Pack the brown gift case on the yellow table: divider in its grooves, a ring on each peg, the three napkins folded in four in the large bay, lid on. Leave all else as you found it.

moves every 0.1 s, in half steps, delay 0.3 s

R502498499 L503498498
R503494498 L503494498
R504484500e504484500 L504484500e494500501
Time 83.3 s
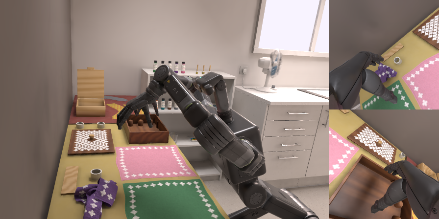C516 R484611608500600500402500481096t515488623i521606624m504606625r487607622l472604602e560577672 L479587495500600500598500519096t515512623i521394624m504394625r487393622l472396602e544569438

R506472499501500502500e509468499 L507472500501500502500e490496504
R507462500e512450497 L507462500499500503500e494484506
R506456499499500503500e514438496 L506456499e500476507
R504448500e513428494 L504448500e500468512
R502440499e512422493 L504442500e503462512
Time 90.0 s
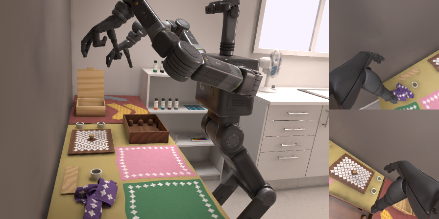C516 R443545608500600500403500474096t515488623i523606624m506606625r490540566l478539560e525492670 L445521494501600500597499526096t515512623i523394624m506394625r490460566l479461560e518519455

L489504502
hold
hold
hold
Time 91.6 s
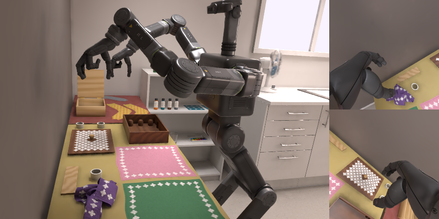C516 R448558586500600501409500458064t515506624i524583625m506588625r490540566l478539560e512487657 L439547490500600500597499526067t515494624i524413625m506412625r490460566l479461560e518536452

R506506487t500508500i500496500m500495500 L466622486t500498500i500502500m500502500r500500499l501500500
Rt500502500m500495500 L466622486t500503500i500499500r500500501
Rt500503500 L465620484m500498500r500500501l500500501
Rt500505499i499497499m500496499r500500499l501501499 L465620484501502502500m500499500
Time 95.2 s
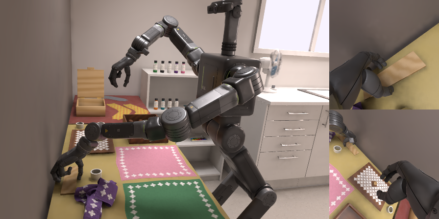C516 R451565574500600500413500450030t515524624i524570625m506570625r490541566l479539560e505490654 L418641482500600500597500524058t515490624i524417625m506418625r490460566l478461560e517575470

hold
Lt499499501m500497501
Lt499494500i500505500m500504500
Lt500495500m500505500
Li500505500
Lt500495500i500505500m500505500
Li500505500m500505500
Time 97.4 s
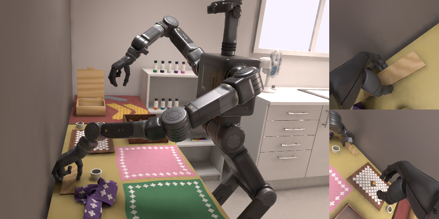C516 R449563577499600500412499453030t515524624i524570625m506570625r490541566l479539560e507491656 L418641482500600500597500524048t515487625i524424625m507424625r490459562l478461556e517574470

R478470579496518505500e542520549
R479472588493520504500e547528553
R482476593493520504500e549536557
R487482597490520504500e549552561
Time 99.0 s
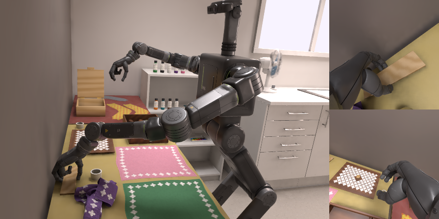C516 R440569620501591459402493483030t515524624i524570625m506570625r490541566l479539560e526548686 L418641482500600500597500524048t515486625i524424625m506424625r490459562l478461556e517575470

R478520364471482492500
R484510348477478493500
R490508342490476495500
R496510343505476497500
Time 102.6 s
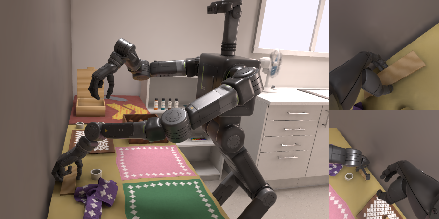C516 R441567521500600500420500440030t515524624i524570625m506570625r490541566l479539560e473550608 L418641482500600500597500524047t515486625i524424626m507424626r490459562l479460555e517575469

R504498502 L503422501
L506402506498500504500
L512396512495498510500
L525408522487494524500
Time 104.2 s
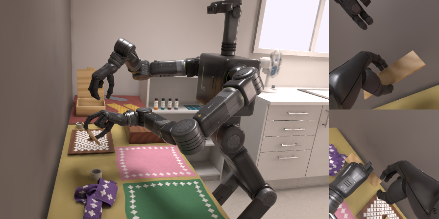C516 R441567521500600500420500440030t515524624i524570625m506570625r490541566l479539560e473549608 L438596502429556457552582521047t515486625i524424626m507424626r490459562l479460555e527582461

L544464546474488553500e511554561
L538470540477488547500e516550553
L529474529482490537500e513536544
L515484517490496522500e506518525
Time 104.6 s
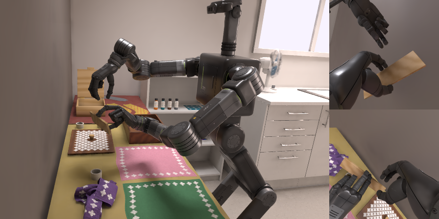C516 R441567521500600500420500440030t515524624i524570625m506570625r490541566l479539560e473550608 L446588511419519444517598508047t515486624i524424626m507424626r490459562l479460555e526589472

L506492506
hold
hold
hold
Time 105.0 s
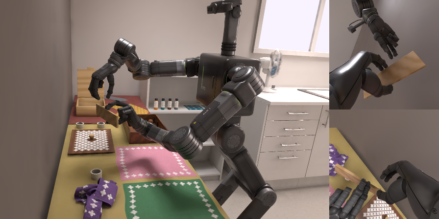C516 R441567521500600500420500440030t515524624i524570625m506570625r490541566l479539560e473550608 L449584515420500440500600501047t514486624i524424626m507424626r490459562l479460555e528594477

Lt501496500
R503508501t500504500i500496500m500495500
R503526501
R501542502500502500500t500504500i500496500m500495500
R501546502t500503500i500496500m500495500
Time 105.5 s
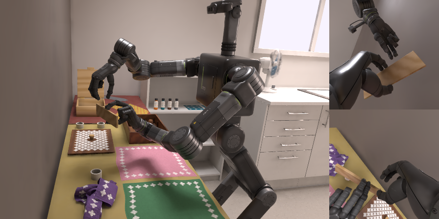C516 R441567521500600500420500440028t515525624i524569625m506569625r490541566l479539560e473550608 L449584515420500440500600501048t515486624i524424626m507424626r490459562l479460555e528594477

R501546502t500503500i500496500m500495500
R503544501501500502500t500503500i500496500m500495500
R502534499t500503500i500496500m500495500
Rt500503500i500495500m500495500
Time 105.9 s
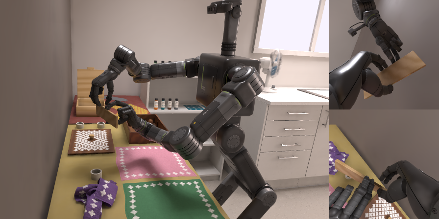C516 R441576522500600500420500441018t515530624i524563625m506562625r490541566l479539560e474555609 L449584515420500440500600501048t515486624i524424626m507424626r490459562l479460555e528594477

R502504499t500503500i500495500m500495500
Rt499504500i500495500m500495500
R503498501i500495500m500495500
Rt500499500i500495500m500500499
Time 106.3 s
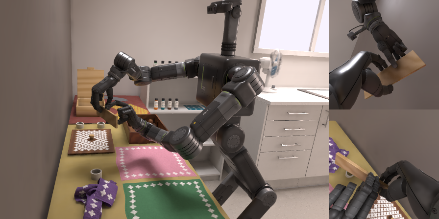C516 R441581521500600500420500441008t516533624i524558625m506555626r490541566l479539560e475558610 L449584515420500440500600501048t515486624i524424626m507424626r490459562l479460555e528594477

Rt500504499i499498499m500497498
R503496501t501513496i499496498m500494497r500500498l500500498 Lt501495500
Rt502521493i498493496m499491496r500500497l500500497
Rt502521492i498491496m499491495r500500497l501500497
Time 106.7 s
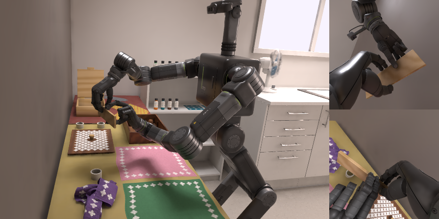C516 R441581522500600500420500441006t515533625i524554626m506553625r490541566l479539560e475558610 L449585515420500440500600500048t515487624i524424626m507424626r490459562l479460555e528594477

R502496499m499490495r500500497l501501497
Rr500500497
Rr500500497l500500498
Rr500500497l500500498 Lt500497500
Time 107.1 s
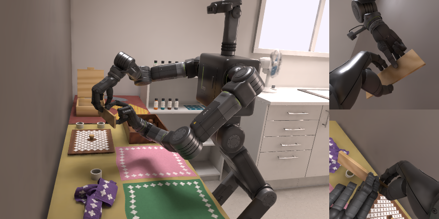C516 R441581522500600500420500441003t515536624i524554625m506553625r490541563l479539556e475558610 L449584515420500440500600501047t516486625i524424626m507424626r490459562l479460555e528594477

Lt500499500i500501500m500501500
Rr500501497l500501498 Lt500501500i500499500m500499500
Lt500501500i500498500m500498500
Lt500502500i500498500m500497500
Rt501519493r499501499l500501499 Lt500503500i500497500m500497500
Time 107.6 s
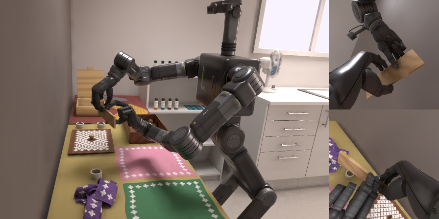C516 R441581521500600500420500441003t515536624i524554625m506553625r490540559l479540553e475558610 L449584515420500440500600501048t515486625i524424626m507424626r490459562l479460555e528594477

Lt500506500i500493500m500493500r500500501l500500501
Lt500507500i500491500m500491500r500500502l500500502
Rr500501499l500501499 Lt500504500r500501503l500501503
Lr500501503
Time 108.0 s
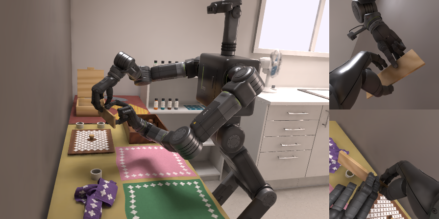C516 R441581521500600500420500441003t515536624i524554625m506553625r490542557l478541552e475557610 L449584515420500440500600501054t515489625i524421626m507421626r490459562l479460555e528594477

L508498502
L532498518l500500501e521522508
L559498527501500497500e544544511
L580496500506502487500e579558484
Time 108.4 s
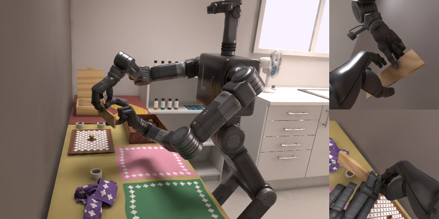C516 R441581521500600500420500440003t515536624i524554625m506553625r490543556l478542551e475557610 L449584515420500440500600501067t515494625i524413626m507413626r490460565l479461558e528594477

L587492454510504475500e596546442
L588492411515506467500e600520403
L584492392518508463500e593490387
L580492385519508462500e591470381
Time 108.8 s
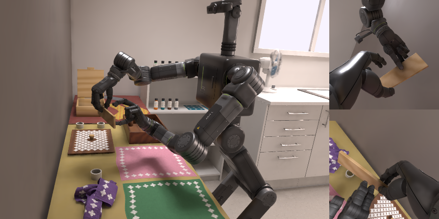C516 R441581522500600500420500441003t515536624i524554625m506553625r490543556l478542551e475557610 L460585517420507441506600503067t515494625i524413626m507412626r490460565l479461559e541603474

R503500505500498500500 L567492387522508459500e585452382
R509506534500490500500 L510494386523510453500e556432393
R516512568500480500500 L450498383524510448500
R521520595500474500500 L441500372524510448500e542418418
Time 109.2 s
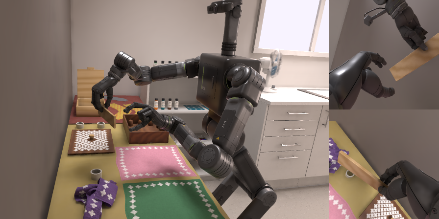C516 R441581521500600500420500440003t515536624i524554625m506553625r490543556l478542551e475558610 L476585496422534448531594514067t515494625i524413626m507412626r490460566l479461559e559599451

R522524606499470498500 L469504362525510445500e573416420
R526524608499468498500 L515506360527512444500
R529524613500466500500e544506621 L555506368530512442500
R532526617500464500500e554500622 L585508382531512439500
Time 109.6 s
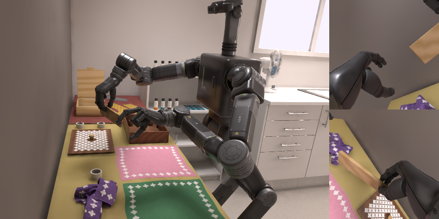C516 R444584534499600500428500430003t515536624i524554625m506553625r490543556l478542551e478561627 L471586472436566461562574524067t515494625i524413626m507412626r490460566l479461559e569583434

R529526620500464500500 L593508403530512437500
R527528622501464497500 L584508416531512439500
R525530625501464497500 L555508424528510446500
R527532629499462498500 L527508429522508456500
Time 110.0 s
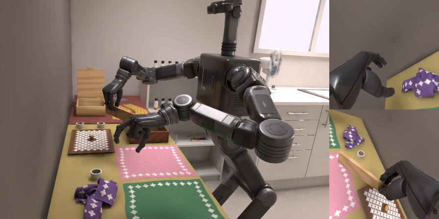C516 R449589556499600500446500416003t515536624i524554625m506553625r490543556l478542551e488562651 L483589448466592481588539529067t515494625i524413626m507412626r490460566l479461559e590553421

R528532630500460500500 L508506455514506473500
R529530632500458500500
R529530632502458499500
R531530631500460500500
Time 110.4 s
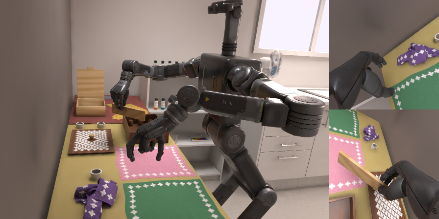C516 R455595580500600500469499405003t515536624i524554625m506553625r490543556l478542551e503559670 L493591434497600498596503526067t515494625i524413626m507412626r490460566l479461559e594545421

R531532631500460500500
R530532629500460500500
R530530629502460499500
R528532623502462499500
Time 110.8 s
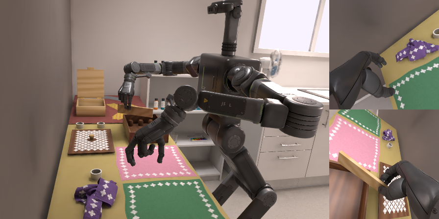C516 R460602606499600500495500400003t515536624i524554625m506553625r490543556l478542551e518551682 L494591433500600499597501526067t515494625i524413626m507412626r490460566l479461559e594545421

R520542591502470499500
R510548550500482500500
R504536518
R500516504502498499500
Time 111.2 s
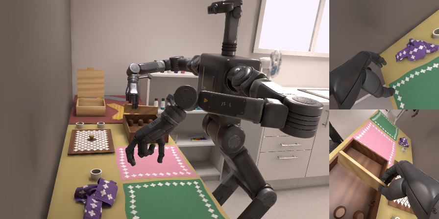C516 R466608631499600500520500402003t515536624i524554625m506553625r490543556l478542551e525545686 L494591433500600499597501526067t515494625i524413626m507412626r490460566l479461559e594545421

hold
hold
hold
hold
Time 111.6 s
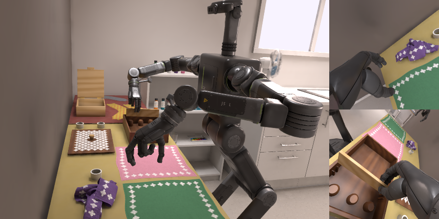C516 R467614635500600500526500403003t515536624i524554625m506553625r490543556l478542551e525546686 L494591433500600499597501526067t515494625i524413626m507412626r490460566l479461559e594545421

Rt500519493m499489494
R496498498 L497500499
hold
hold
hold
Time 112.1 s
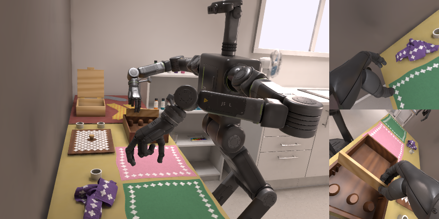C516 R467614635500600500526500403003t515536624i524554625m505552625r490543556l478542551e525546686 L494591433500600499597501526067t515494625i524413626m507412626r490460566l479461559e594545421

R504500500496490505500
R507500500494480509500
R507510500494482506500
R504518500
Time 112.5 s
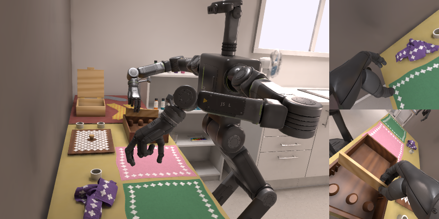C516 R466614635500600500526500403003t514536624i523554625m504552625r490543556l478542551e525546685 L494591433500600499597501526067t515494625i524413626m507412626r490460566l479461559e594546421

R504520500
R504512502501500497500
R500512500503500493500
R496516498503500489500
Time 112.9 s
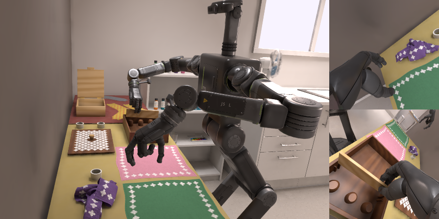C516 R468617634496600496535498406003t514536624i523554625m504552625r490543556l478542551e524547685 L494591433500600499597501526067t515494625i524413626m507412626r490460566l479461559e594546421

R496514498
R497508499
R498502501502500499500
hold
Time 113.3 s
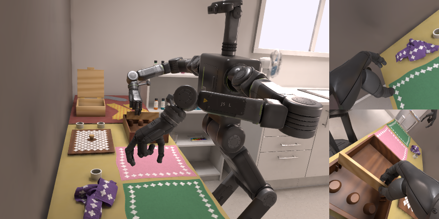C516 R468620634501600498535497406003t514536624i523554625m504552625r490543556l478542551e522550684 L494591433500600499597501526067t515494625i524413626m507412626r490460566l479461559e594546421

R499498498
hold
hold
R500500500 L500500500
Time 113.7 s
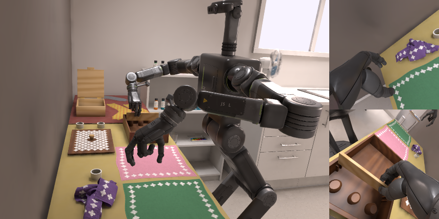C516 R467620635502600498535498406003t514536624i523554625m504552625r490543556l478542551e522551684 L494591433500600499597501526067t515494625i524413626m507412626r490460566l479461559e594546421

R500504500499500498500
R500508500
R500512500
R500514500
R500518500
R500522500
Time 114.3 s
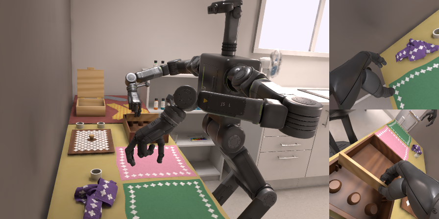C516 R467622635503600498535497406003t514536624i523554625m504552625r490543556l478542551e521552683 L494592433500600499597501526067t515494625i524413626m507412626r490460566l479461559e594546421

R500528500e492506495
R500530500
R499530498
R502528499
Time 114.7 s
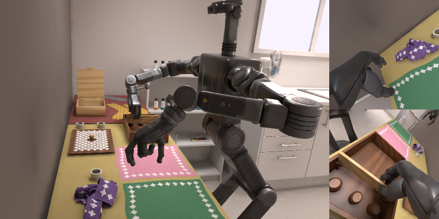C516 R468627635503600498535497406003t514536624i523554625m504552625r490543556l478542551e521553683 L494591433500600499597501526067t515494625i524413626m507412626r490460566l479461559e594546421

R500522500
R500514500
R499506498
hold
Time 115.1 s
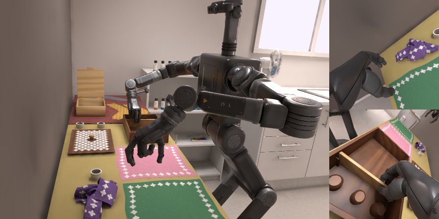C516 R467632635503600498535497406003t514536624i523554625m504552625r490543556l478542551e520555682 L494592433500600499597501526067t515494625i524413626m507412626r490460566l479461559e594546421

hold
R500500500t500510497i499495498m501494497
Rt499500500i500499500m500499500
Rt500499500i500501500m500501500
Rt500499500i500502500m499502500
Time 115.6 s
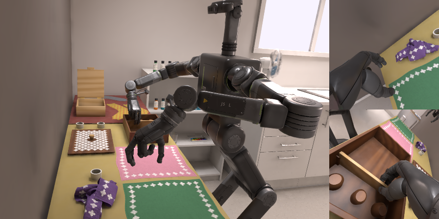C516 R467633635503600498535497406003t514535624i523554625m504552625r490543556l478542551e519556682 L494592433500600499597501526067t515494625i524413626m507412626r490460566l479461559e594546421

Rt500499500i500503500m499502500
Rt500498500i500503500m499503500
Rt501494500i500507500m500509500r500500503l500498503
Rt501496500m502508500r500499504l500499503
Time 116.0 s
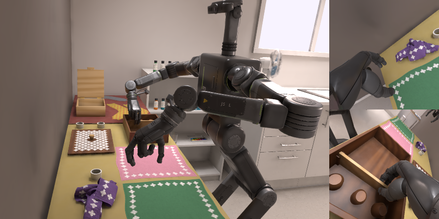C516 R467633635503600498535497406007t514533625i524556625m504554625r490543556l478542551e519556682 L494592433500600499597501526067t515494625i524413626m507412626r490460566l479461559e594546421

Rt501499500i500505500m502506500r500498507l501498505
Rm502503500l501500503
R499482498r500501503l500500503
R499452498r500500502l500500502
